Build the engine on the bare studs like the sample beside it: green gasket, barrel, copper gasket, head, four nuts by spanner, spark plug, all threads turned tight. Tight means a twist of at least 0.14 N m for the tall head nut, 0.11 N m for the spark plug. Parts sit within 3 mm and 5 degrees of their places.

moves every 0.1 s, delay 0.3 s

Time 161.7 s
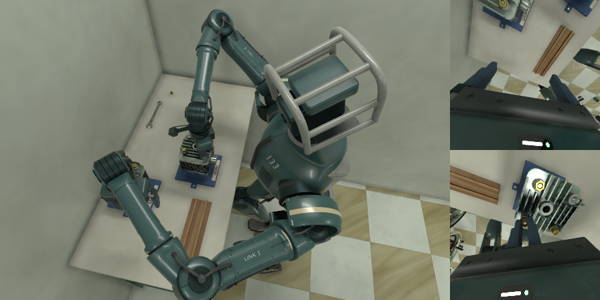C557 R483705380500600500474500597012e496625451 L439685324500600500600500502110e488649269

R500500498500556500500e513480486
R500500498500548500500
R500500498500526500500
hold
hold
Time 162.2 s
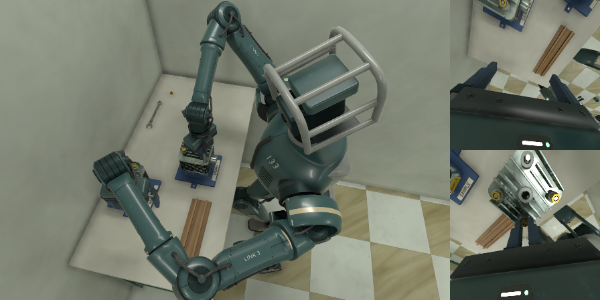C557 R483705380500600499573500568012e502615445 L439685324500600500600500502110e488649269

R500500500500500500500
hold
hold
hold
R500500500500499500510
R500500500500500500509
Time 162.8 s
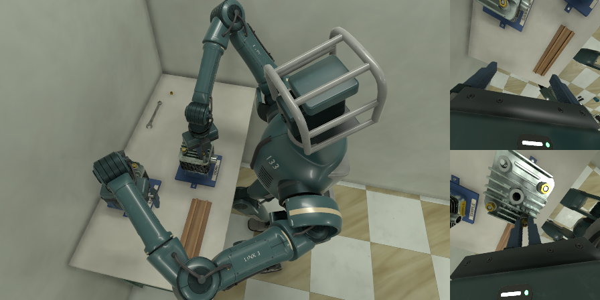C557 R483705380500600499587500549012e503613443 L439685324500600500600500502110e488649269

R500500500500500500500
R500500499500484500500
R500500498500461500500
R500500499500448500500
R500500500500444500500
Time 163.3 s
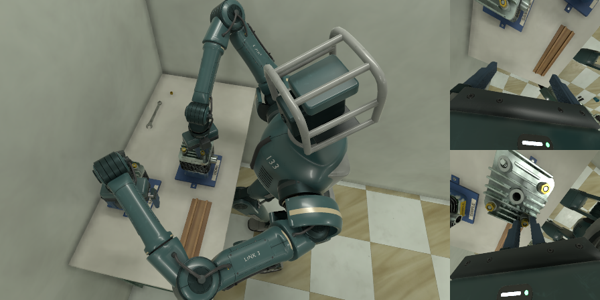C557 R483705380500600499585500552021e503613443 L439685324500600500600500502110e488649269

R500501501500443500500e490517511
R500501501499443500500
R500500500499443500500
R500500500500443500500e492514506
R500500500500443500500
